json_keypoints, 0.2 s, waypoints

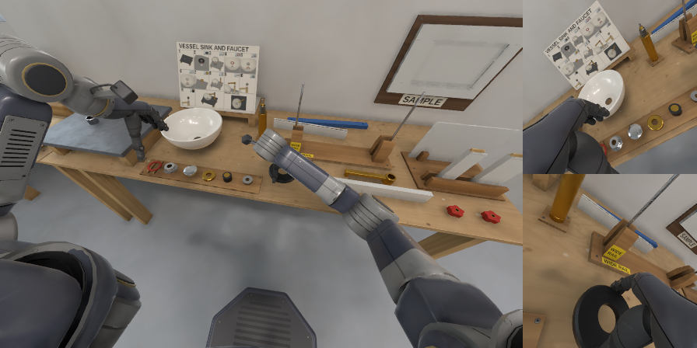R 566 -12 831, -1 -4 -100, 90 -44 1, 96, tips 15 -12 123, 21 107 124, 4 108 125, -16 132 109, -33 111 97. L 447 349 1034, 0 0 -100, -100 0 0, 96, tips 15 12 123, 21 -106 124, 4 -106 125, -13 -107 122, -28 -104 102. Base. Camera 111 12 1330, 65 8 -76, 13 -99 0
{"right": {"points": [566.5, -6.7, 950.8, 513.8, 13.9, 830.1, 617.8, -37.6, 831.7], "thumb": [15.4, -11.9, 123.0], "index": [21.3, 107.4, 123.6], "middle": [4.4, 108.1, 125.0], "ring": [-16.3, 131.6, 109.2], "little": [-33.3, 111.3, 97.1]}, "left": {"points": [447.1, 349.4, 1153.7, 388.8, 349.0, 1033.9, 504.8, 349.1, 1033.5], "thumb": [15.1, 12.0, 123.1], "index": [21.1, -105.7, 124.2], "middle": [4.0, -106.2, 125.3], "ring": [-12.5, -106.9, 121.5], "little": [-28.1, -104.4, 102.2]}, "base": [0.0, 0.0, 0.000]}

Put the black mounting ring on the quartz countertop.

{"right": {"points": [550.5, 19.4, 961.2, 498.2, 31.1, 840.5, 602.8, -2.7, 842.0], "thumb": [15.2, 3.0, 126.6], "index": [21.1, 97.6, 126.2], "middle": [4.6, 104.6, 125.3], "ring": [-16.4, 131.7, 109.1]}, "left": {"points": [447.0, 349.2, 1153.7, 388.7, 349.0, 1033.8, 504.7, 349.0, 1033.6]}}
